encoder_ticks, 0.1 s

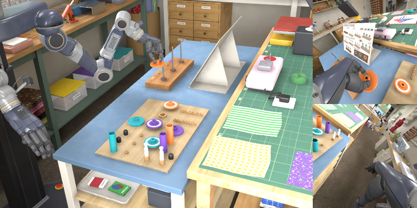R joints 43 49 -34 118 35 -115 18, 457 -258 173, 0 0 -100, 100 0 0, 96, tips 15 -12 123, 21 106 124, 4 106 125, -13 107 122, -28 104 102. L joints 61 48 -26 110 16 -111 49, 441 480 185, 31 -14 -94, -39 -92 0, 5, tips 15 -33 124, 17 -61 126, 7 -45 62, -10 -43 56, -22 -41 51. Torso joints 528. Base. Camera 1282 -827 808, -48 73 -48, 85 53 -5
2538,2601,1658,3392,2442,738,2251,96,15,-12,123,21,106,124,4,106,125,-13,107,122,-28,104,102,2747,2591,1752,3295,2228,790,2605,5,15,-33,124,17,-61,126,7,-45,62,-10,-43,56,-22,-41,51,528,0,0,2048

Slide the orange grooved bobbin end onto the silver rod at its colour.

2538,2601,1658,3392,2442,738,2251,96,15,-12,123,21,106,124,4,106,125,-13,107,122,-28,104,102,2793,2632,1796,3239,2268,803,2532,0,18,-48,120,18,-46,121,7,-45,62,-10,-44,56,-21,-41,51,528,0,0,2048
